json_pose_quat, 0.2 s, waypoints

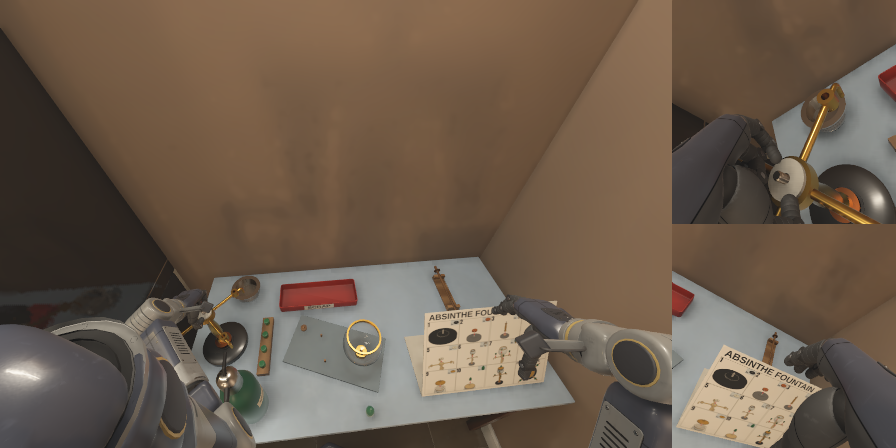R 402 -232 476, 0 0 -100, 98 20 0, 96, tips 15 -12 123, 21 106 124, 4 106 125, -13 107 122, -28 104 102. L 345 531 230, 2 -2 -100, -88 -48 0, 21, tips 17 -22 106, 17 -71 108, 6 -45 64, -10 -43 57, -22 -41 52. Base. Head 18 43. Camera 112 26 959, 70 22 -68, 30 -95 0
{"right": {"position": [0.402, -0.232, 0.476], "rotation": [0.000, -0.633, -0.774, 0.001], "gripper": 0.096, "thumb": [0.015, -0.012, 0.123], "index": [0.021, 0.106, 0.124], "middle": [0.004, 0.106, 0.125], "ring": [-0.013, 0.107, 0.122], "little": [-0.028, 0.104, 0.102]}, "left": {"position": [0.345, 0.531, 0.230], "rotation": [0.006, 0.860, -0.510, 0.014], "gripper": 0.021, "thumb": [0.017, -0.022, 0.106], "index": [0.017, -0.071, 0.108], "middle": [0.006, -0.045, 0.064], "ring": [-0.010, -0.043, 0.057], "little": [-0.022, -0.041, 0.052]}, "base": [0.000, 0.000, 0.000], "head": [0.308, 0.746]}

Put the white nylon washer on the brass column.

{"left": {"position": [0.345, 0.532, 0.227], "gripper": 0.006, "thumb": [0.017, -0.025, 0.105], "index": [0.017, -0.067, 0.106], "little": [-0.021, -0.040, 0.053]}}
